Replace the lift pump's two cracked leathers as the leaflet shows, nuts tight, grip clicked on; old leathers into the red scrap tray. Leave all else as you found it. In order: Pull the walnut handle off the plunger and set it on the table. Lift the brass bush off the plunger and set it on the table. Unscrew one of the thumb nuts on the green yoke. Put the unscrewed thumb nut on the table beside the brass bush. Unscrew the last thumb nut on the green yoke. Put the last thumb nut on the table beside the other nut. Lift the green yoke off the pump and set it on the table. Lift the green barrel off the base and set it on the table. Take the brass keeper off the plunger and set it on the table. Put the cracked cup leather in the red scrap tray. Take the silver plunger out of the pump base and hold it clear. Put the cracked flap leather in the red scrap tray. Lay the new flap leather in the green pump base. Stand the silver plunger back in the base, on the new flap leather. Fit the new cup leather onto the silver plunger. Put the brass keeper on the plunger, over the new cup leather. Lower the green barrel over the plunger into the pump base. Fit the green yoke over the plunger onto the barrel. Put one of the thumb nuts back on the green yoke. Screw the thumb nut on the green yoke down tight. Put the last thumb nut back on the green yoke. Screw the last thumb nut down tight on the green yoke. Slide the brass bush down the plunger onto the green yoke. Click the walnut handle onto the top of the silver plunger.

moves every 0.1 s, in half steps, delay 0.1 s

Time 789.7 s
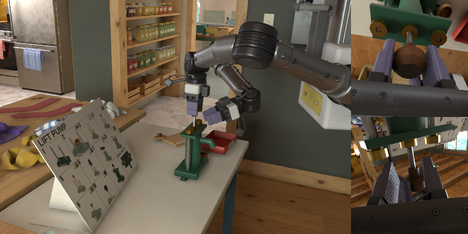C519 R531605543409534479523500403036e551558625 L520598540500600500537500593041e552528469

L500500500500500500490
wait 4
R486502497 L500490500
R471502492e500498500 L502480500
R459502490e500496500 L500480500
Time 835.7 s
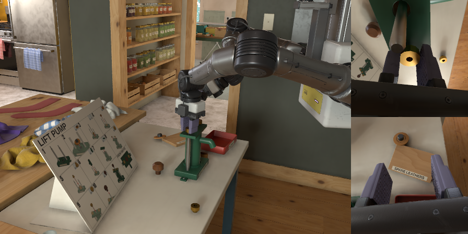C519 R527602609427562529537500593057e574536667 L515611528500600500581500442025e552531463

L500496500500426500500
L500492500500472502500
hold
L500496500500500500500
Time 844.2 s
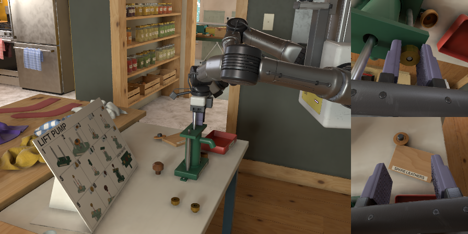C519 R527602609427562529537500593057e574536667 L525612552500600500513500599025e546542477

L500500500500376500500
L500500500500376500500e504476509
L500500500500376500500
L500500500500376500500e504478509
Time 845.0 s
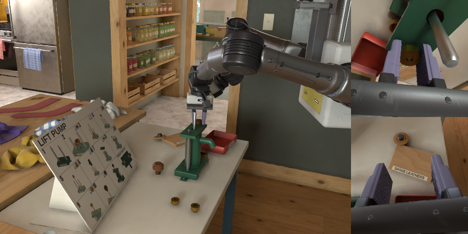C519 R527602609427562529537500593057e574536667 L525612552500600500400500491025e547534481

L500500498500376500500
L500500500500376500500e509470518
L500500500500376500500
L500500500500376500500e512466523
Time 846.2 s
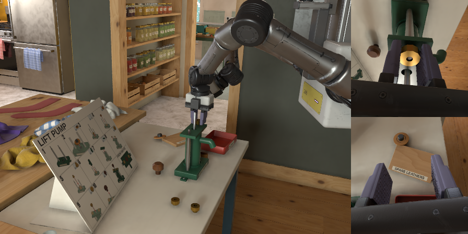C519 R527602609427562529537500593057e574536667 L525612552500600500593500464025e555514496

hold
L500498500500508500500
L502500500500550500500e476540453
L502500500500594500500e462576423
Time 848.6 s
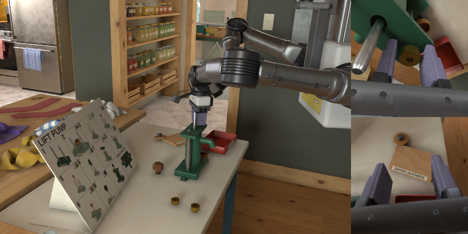C519 R527602609427562529537500593057e574536667 L525612552500600500484500599035e545545476

L500500500500622500500e498510498
L500500500500614500465
L500500500500582500500
L500502500500546500500
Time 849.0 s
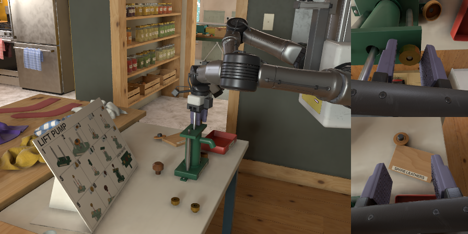C519 R527602609427562529537500593057e574536667 L525612552500600500565500576035e545547475

L500500500500518500500
hold
L500500500500500500500
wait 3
L500500500500450500500e502488502
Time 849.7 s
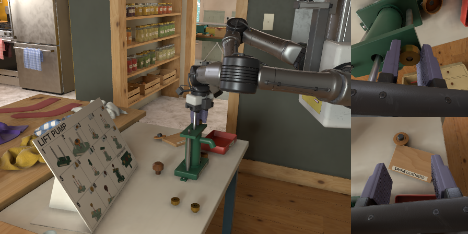C519 R527602609427562529537500593057e574536667 L525612552500600500579500561026e545548475

L500500500500400500500
L500500500500378500500e501486504
L500500500500378500500
L498500500500376500500e501486504
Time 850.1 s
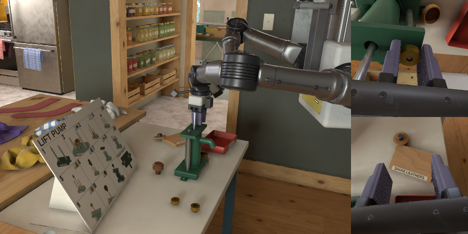C519 R527602609427562529537500593057e574536667 L525612552500600500535500594026e545546475

L498500500500376500500
L498500500500376500500e503482505
L498500500500376500500
L500500500500376500500e503482505
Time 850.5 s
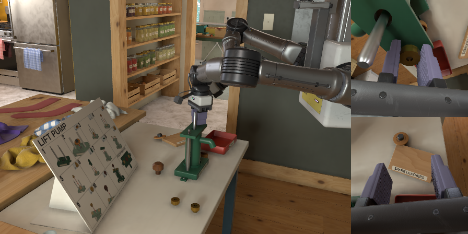C519 R527602609427562529537500593057e574536667 L525612552500600500448500586026e546543476

L500500500500374500500
L500500498500376500500e503480507
L500500498500376500500
L500500498500376500500e504476509
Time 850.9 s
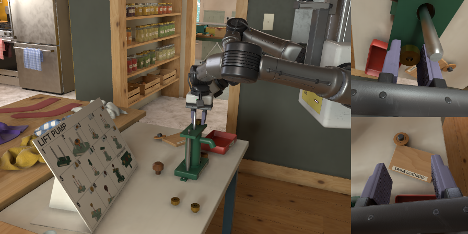C519 R527602609427562529537500593057e574536667 L525612552500600500401500513026e546540478

L500500498500376500500
L500500498500376500500e506476511
L500500498500376500500
L500500498500376500500e506474513
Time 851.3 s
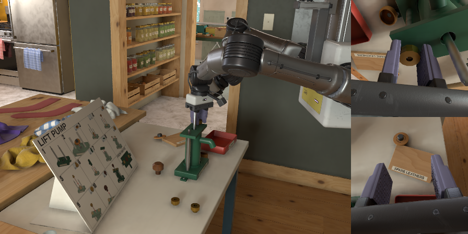C519 R527602609427562529537500593057e574536667 L525612552500600500428500431026e547535480

L500500498500376500500
L500500500500376500500e509468516
L500500500500376500500
L500500500500376500500e511470518
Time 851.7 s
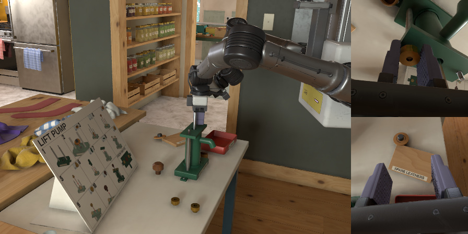C519 R527602609427562529537500593057e574536667 L525612552500600500509500400026e548530483

L502500500500376500500
L502500500500376500500e512466523
L500500500500384500510
L500500500500426500509
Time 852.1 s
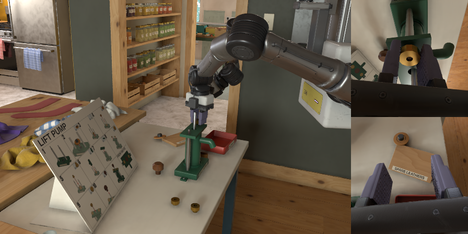C519 R527602609427562529537500593057e574536667 L525612552500600500583500445026e550524487

L500500500500470500500
hold
L500498500500508500500
L500500500500550500500e498508491
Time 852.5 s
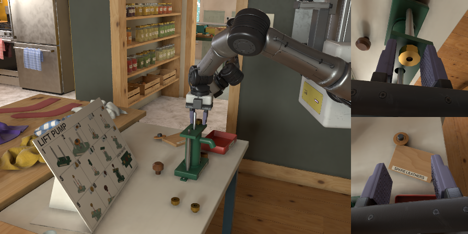C519 R527602609427562529537500593057e574536667 L525612552500600500597500476036e551521489

L500500500500594500500
L500500500500618500500
L500500500500622500500e490528480
L500502500500622500500
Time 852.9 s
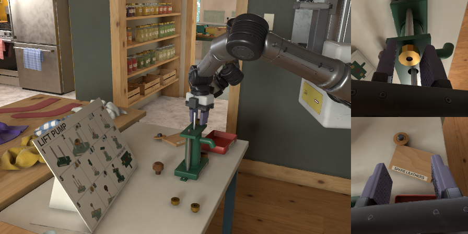C519 R527602609427562529537500593057e574536667 L525612552500600500569500428035e550526485

L500500500500622500500
L500500500500622500500e493526482
L500500500500622500500
L500500500500622500500e494522487
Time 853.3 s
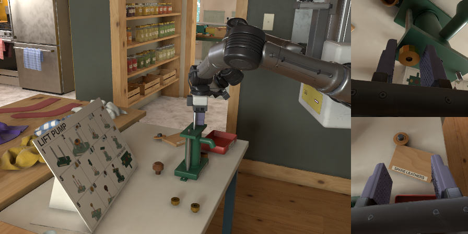C519 R527602609427562529537500593057e574536667 L525612552500600500488500401035e548531482

L500500500500620500500
L500500500500622500500e496520489
L500502500500622500500
L500500500500622500500e498516491
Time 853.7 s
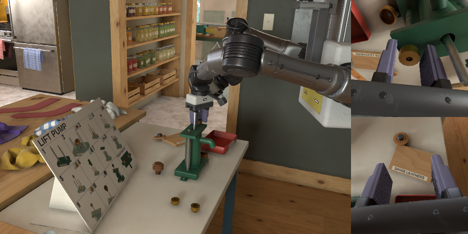C519 R527602609427562529537500593057e574536667 L525612552500600500416500446035e547536479

L500500500500622500500
L500500500500622502500
L500500500500622500500e497516493
L500500500500620500500
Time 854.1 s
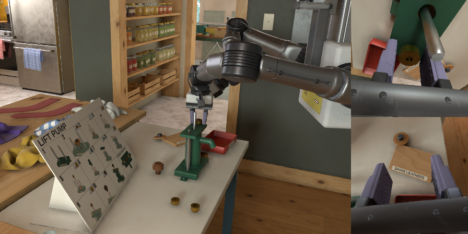C519 R527602609427562529537500593057e574536667 L525612552500600500405500531035e546541477

L500500500500620500500e499510496
L500502500500622500500
L500500500500622500500
L500500500500622500500e499512496
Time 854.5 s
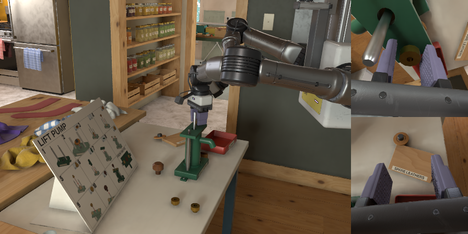C519 R527602609427562529537500593057e574536667 L525612552500600500463500593035e546544476

L500500500500622502500
L500500500500622502500
L500500500500616500465e498512498
L500500500500582500500
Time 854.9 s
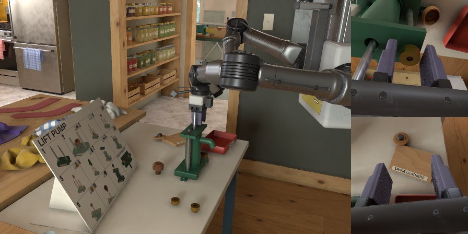C519 R527602609427562529537500593057e574536667 L525612552500600500548500588035e545547475

L500500500500544500500
L500500500500518500500
hold
hold
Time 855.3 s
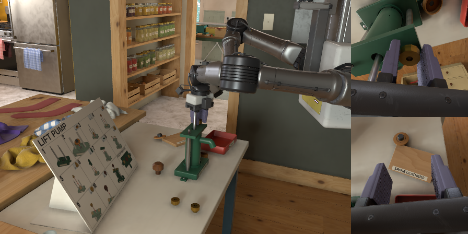C519 R527602609427562529537500593057e574536667 L525612552500600500579500561027e545548475

hold
hold
L500500500500450500500
L500500500500400500500e501486504
L500500500500378500500
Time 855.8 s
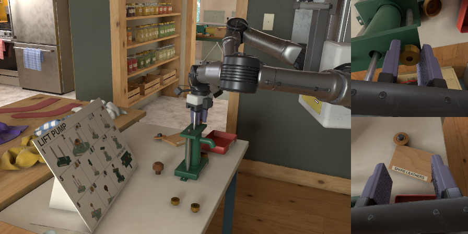C519 R527602609427562529537500593057e574536667 L525612552500600500563500578027e545548475

L500500500500378500500e501486504
L500500500500376500500
L500500500500376500500e501486504
L500500500502376500500e503480505
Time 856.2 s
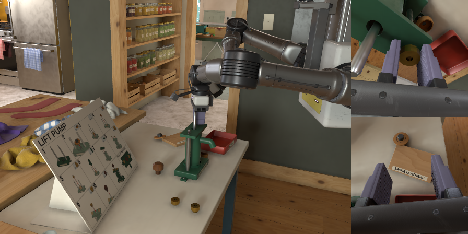C519 R527602609427562529537500593057e574536667 L525612552500600500479500598027e545545476

L500500500502376500500
L500500500502376500500e503482505
L500500500502376500500
L500500500500376500500e503482505
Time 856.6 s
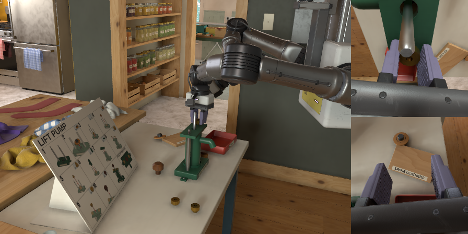C519 R527602609427562529537500593057e574536667 L525612552500600500411500545027e546541477

L500500500500376500500
L500500500500376500500e505478507
L500500500500376500500
L500500498500376500500e504478509
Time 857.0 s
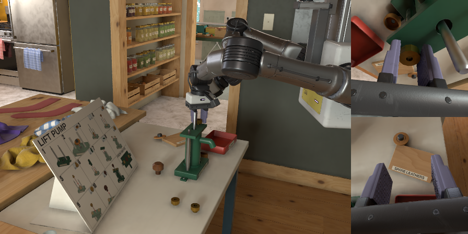C519 R527602609427562529537500593057e574536667 L525612552500600500409500459027e546538479

L500500498500376500500
L500500500500376500500e506474511
L500500500500376500500
L500500500500376500500e509470516
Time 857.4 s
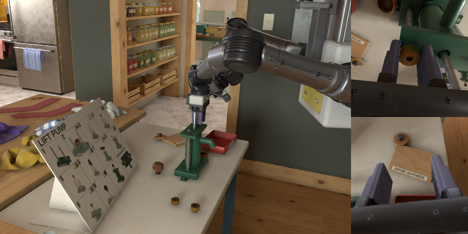C519 R527602609427562529537500593057e574536667 L525611552500600500476500403027e547533481

L500500500500376500500
L500500500500376500500e511466518
L500500500500376500500
L500500500500376500500
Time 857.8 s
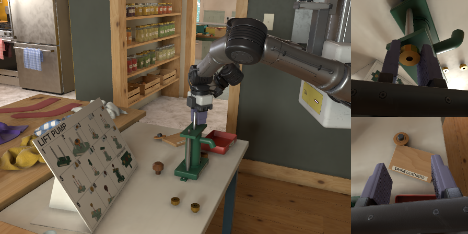C519 R527602609427562529537500593057e574536667 L525611552500600500561500420027e549527484

L500500500500384500510e512470523
L500500500500426500508
L500500500500470500500
hold
